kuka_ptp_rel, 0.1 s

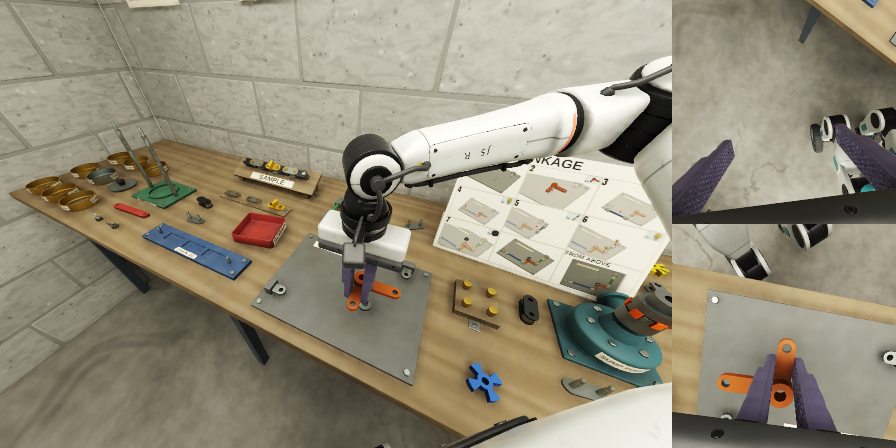R joints 113 38 -109 120 -76 78 -63, 371 -135 885, 0 0 -100, 64 77 0, 21. L joints 139 74 -105 110 114 -115 39, 341 378 1057, 0 0 -100, 0 -100 0, 128. Torso joints 285. Base. Camera 151 -25 1263, 73 -22 -65, -29 -96 0

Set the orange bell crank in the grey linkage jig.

R: PTP_REL {A1 0.01, A2 -0.05, A3 0.01, A4 0.00, A5 0.01, A6 0.01, A7 0.05}
R: GRIP(0.4)
L: PTP_REL {A1 0.01, A2 0.06, A3 0.00, A4 0.01, A5 -0.02, A6 -0.01, A7 -0.05}
SET_base({forward 0.0, left 0.0, turn_left -0.68})
